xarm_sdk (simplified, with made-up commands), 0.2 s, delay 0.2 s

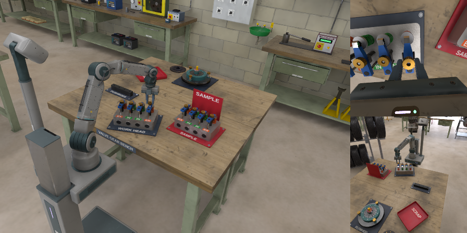R 595 -51 1150, -1 0 -100, 39 -92 0, 28. Base. Camera -642 -957 2050, 73 41 -55, 53 -85 6
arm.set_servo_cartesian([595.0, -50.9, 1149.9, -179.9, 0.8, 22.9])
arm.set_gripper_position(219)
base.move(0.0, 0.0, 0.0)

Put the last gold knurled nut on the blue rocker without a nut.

arm.set_servo_cartesian([594.8, -50.8, 1134.9, -179.9, 0.8, 22.9])
arm.set_gripper_position(132)
